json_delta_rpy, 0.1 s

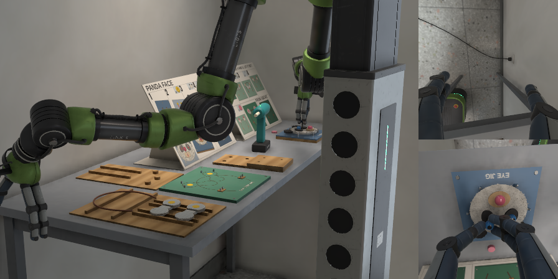R 366 -713 64, 4 4 -100, -15 99 4, 5, tips 0 -12 145, 12 9 147, -12 11 146. L 391 646 67, 12 12 -99, 99 -1 12, 126, tips 0 75 145, 12 -74 147, -12 -74 147. Base. Camera -563 1332 495, 55 -81 -23, -83 -56 0

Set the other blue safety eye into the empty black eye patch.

{"right": {"position": {"x": 0.5, "y": -0.8, "z": -0.9}, "grip": 0.00}}
